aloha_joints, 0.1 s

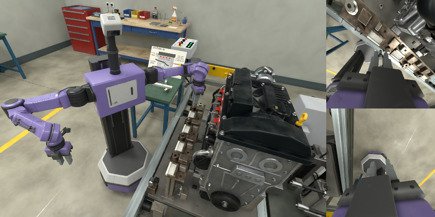R joints 98 109 88 134 53 118 -164, 318 -412 175, 0 1 -100, -50 -86 0, 30. L joints 94 78 112 114 40 150 -140, 413 355 306, 0 1 -100, 89 -46 -1, 15. Torso joints 664. Base. Camera 975 -340 920, -61 48 -62, 59 81 5
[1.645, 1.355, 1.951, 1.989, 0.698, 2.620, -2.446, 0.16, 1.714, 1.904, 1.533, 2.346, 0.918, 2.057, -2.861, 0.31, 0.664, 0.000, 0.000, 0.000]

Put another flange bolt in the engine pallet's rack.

[1.643, 1.358, 1.953, 1.991, 0.701, 2.616, -2.444, 0.00, 1.713, 1.903, 1.533, 2.347, 0.917, 2.059, -2.861, 0.31, 0.664, 0.008, 0.000, -0.096]
